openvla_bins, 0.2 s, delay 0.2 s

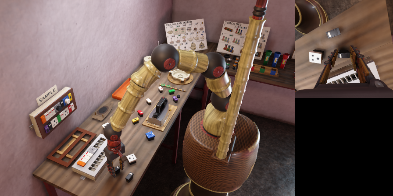R -159 374 1290, 0 79 61, -76 39 -51, 44. Base. Camera 1122, 0 -80 -61

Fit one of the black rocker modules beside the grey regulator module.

128 128 128 128 128 128 64 128 128 128
